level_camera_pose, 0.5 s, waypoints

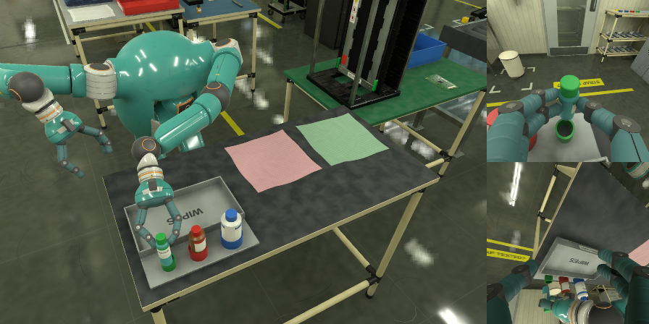R -398 623 720, 46 88 -10, 50 -16 85, 80, tips 0 -49 145, 12 48 147, -12 48 147. L -182 679 501, 26 46 -85, -96 1 -28, 18, tips 0 19 145, 12 -18 146, -12 -14 146. Base. Camera 798, 1 66 76, 100 -1 0
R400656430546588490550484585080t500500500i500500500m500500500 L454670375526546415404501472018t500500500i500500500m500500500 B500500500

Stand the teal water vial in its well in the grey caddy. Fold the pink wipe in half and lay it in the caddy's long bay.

R400656430545589489551484584081 L454670380524552418404500472003t500483493i500516494m500512495
